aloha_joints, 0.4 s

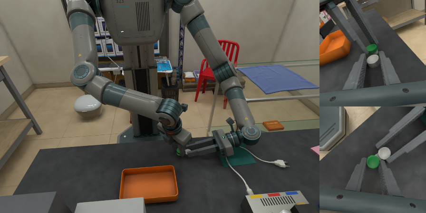R joints 59 -3 -78 60 -109 80 -70, 591 144 31, -16 20 -97, 78 63 0, 30. L joints 30 29 -32 52 -66 84 -119, 590 191 20, -5 -95 -30, -97 12 -21, 31. Torso joints 826. Base. Camera 1064 23 630, -80 7 -60, 11 99 -3
[0.523, 0.513, -0.552, 0.916, -1.144, 1.470, -2.080, 0.24, 1.035, -0.047, -1.362, 1.043, -1.902, 1.390, -1.225, 0.24, 0.826, 0.000, 0.000, 0.000]

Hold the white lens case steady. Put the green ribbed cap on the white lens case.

[0.524, 0.513, -0.552, 0.915, -1.145, 1.470, -2.081, 0.16, 1.019, -0.043, -1.359, 1.046, -1.920, 1.371, -1.172, 0.21, 0.826, 0.000, 0.000, 0.000]
